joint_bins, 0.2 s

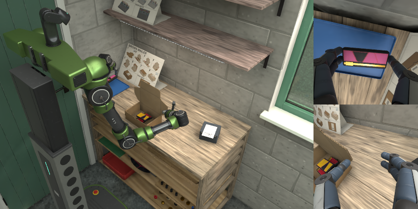R joints 25 12 88 68 -105 26, 623 -250 1028, 72 46 -53, 54 -84 0, 72, tips 0 -46 146, 12 44 147, -12 44 147. L joints 21 33 60 6 -53 159, 689 470 948, -1 14 -99, 100 9 0, 103, tips 0 60 145, 12 -60 147, -12 -60 146. Torso joints 741. Camera -544 -1165 2274, 58 53 -62, 67 -74 0

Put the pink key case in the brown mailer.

128 128 128 128 128 128 146 128 128 128 128 128 128 128 128 128 128 128 129 128 128 128 178 128 128 128 128 128 128 128 128 128 128
